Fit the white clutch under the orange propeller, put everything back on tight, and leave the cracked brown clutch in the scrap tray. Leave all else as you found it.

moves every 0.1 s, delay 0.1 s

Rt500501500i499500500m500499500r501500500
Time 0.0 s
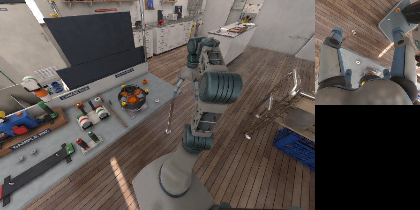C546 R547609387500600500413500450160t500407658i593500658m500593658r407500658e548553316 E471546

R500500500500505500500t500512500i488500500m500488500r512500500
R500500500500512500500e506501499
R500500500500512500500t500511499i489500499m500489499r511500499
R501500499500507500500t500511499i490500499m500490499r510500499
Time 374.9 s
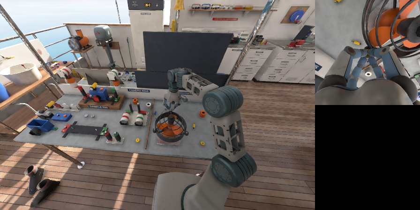C545 R525642382500600500401500510011t500486657i516500658m500516658r484500657e557566318 E509545

R500505499499562500500t500496502e500501501
R500505499500562500500t500495502e501502499
R500506499500562500500
R500507500499562501500t500494502m500499500
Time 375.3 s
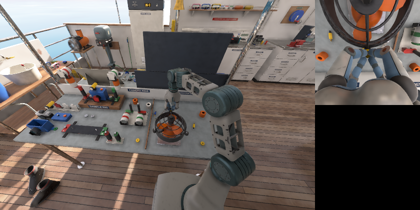C545 R525642382500600500446500584011t500486657i516500657m500517658r484500657e557566318 E509545

R500508500499562501500t500493503
R500509499499562500500
R500509499499562500500t500493503r500500501
R500509499499562500500t500492503
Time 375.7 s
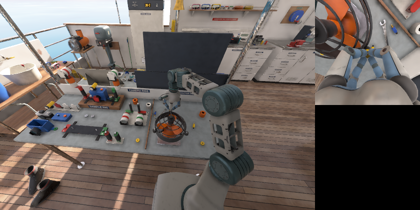C545 R525642383500600500531500595011t500486656i516500657m500516658r484500657e557565319 E509545

R500509499499562500500t500492504e499500501
R500509499499562499500t500492504e499502501
R500509499499562499500t500493503e498501501
R499509499499563500500t500497501e499499500
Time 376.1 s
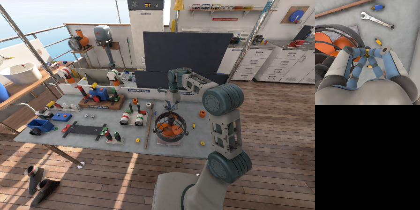C545 R525643383500600500593500536016t500480659i516500657m500515657r485500657e556564319 E509545

R499509499499563500500t500501500e499500501
R499509500499558500500t500503499i500500501
R499509500499538500500t500505498r497500502
Rt500505498r496500503
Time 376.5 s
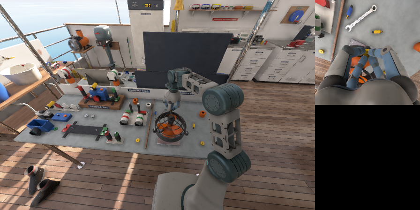C545 R525642383499600500587501451018t500479660i516500657m500516658r487500656e556564319 E509545

Rt500505498r496500503
Rt500505498
R500509500499501499500t500498498i507500501m500506500r489500503
R500506500t500490498i514500501m500514499r481500502
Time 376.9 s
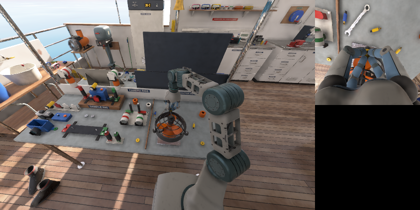C545 R525642383499600500581501441014t500483658i516500657m500516658r486500657e556563319 E509545

R500500499t500488498i516500501m500515499r478500502
R500489499500501500500t500492500i514500501m500509500r478500503
R500480499t500498501i503500500m500501500r496500500
R500485500i498500500m500498501r505500500
